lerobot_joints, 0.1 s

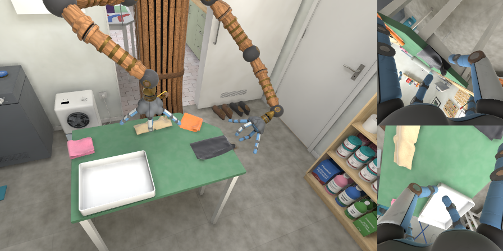R joints 44 101 -125 109 89 -53 78, 620 -247 1060, 0 0 -100, 97 -26 0, 22, tips 0 -21 179, 146 0 157, 0 21 179, -146 0 157. L joints 57 49 -92 47 118 -73 -112, 676 314 868, 5 -82 -57, -4 57 -82, 64, tips 0 42 179, 144 0 160, 0 -41 178, -146 0 158. Torso joints 554. Base. Camera 1398 -402 1860, -64 30 -70, 34 94 9
{"right_j1.pos": 43.6, "right_j2.pos": 100.8, "right_j3.pos": -125.1, "right_j4.pos": 109.4, "right_j5.pos": 88.8, "right_j6.pos": -53.4, "right_j7.pos": 78.0, "right_grip.pos": 11, "right_thumb_x.pos": 0.0, "right_thumb_y.pos": -20.7, "right_thumb_z.pos": 179.0, "right_index_x.pos": 146.2, "right_index_y.pos": 0.0, "right_index_z.pos": 157.3, "right_middle_x.pos": -0.2, "right_middle_y.pos": 21.0, "right_middle_z.pos": 178.9, "right_ring_x.pos": -145.7, "right_ring_y.pos": 0.1, "right_ring_z.pos": 157.4, "left_j1.pos": 56.8, "left_j2.pos": 49.5, "left_j3.pos": -91.6, "left_j4.pos": 47.2, "left_j5.pos": 117.7, "left_j6.pos": -73.0, "left_j7.pos": -111.7, "left_grip.pos": 33, "left_thumb_x.pos": 0.0, "left_thumb_y.pos": 42.3, "left_thumb_z.pos": 178.8, "left_index_x.pos": 143.7, "left_index_y.pos": 0.1, "left_index_z.pos": 159.7, "left_middle_x.pos": 0.4, "left_middle_y.pos": -41.5, "left_middle_z.pos": 178.4, "left_ring_x.pos": -145.9, "left_ring_y.pos": -0.2, "left_ring_z.pos": 157.6, "t1.pos": 554.3, "forward.pos": 0.0, "left.pos": 0.0, "turn_left.pos": 0.0}

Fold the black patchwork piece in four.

{"right_j1.pos": 43.5, "right_j2.pos": 100.6, "right_j3.pos": -125.3, "right_j4.pos": 109.2, "right_j5.pos": 88.6, "right_j6.pos": -53.3, "right_j7.pos": 78.1, "right_grip.pos": 11, "right_thumb_x.pos": 0.0, "right_thumb_y.pos": -20.7, "right_thumb_z.pos": 179.0, "right_index_x.pos": 146.1, "right_index_y.pos": 0.0, "right_index_z.pos": 157.3, "right_middle_x.pos": -0.2, "right_middle_y.pos": 20.5, "right_middle_z.pos": 178.9, "right_ring_x.pos": -145.5, "right_ring_y.pos": 0.1, "right_ring_z.pos": 157.8, "left_j1.pos": 59.9, "left_j2.pos": 52.6, "left_j3.pos": -98.0, "left_j4.pos": 58.2, "left_j5.pos": 112.1, "left_j6.pos": -65.8, "left_j7.pos": -102.3, "left_grip.pos": 33, "left_thumb_x.pos": 0.0, "left_thumb_y.pos": 42.4, "left_thumb_z.pos": 178.8, "left_index_x.pos": 146.2, "left_index_y.pos": 0.2, "left_index_z.pos": 157.3, "left_middle_x.pos": 0.4, "left_middle_y.pos": -42.5, "left_middle_z.pos": 178.4, "left_ring_x.pos": -145.9, "left_ring_y.pos": -0.2, "left_ring_z.pos": 157.4, "t1.pos": 556.4, "forward.pos": 0.0, "left.pos": 0.0, "turn_left.pos": 0.0}
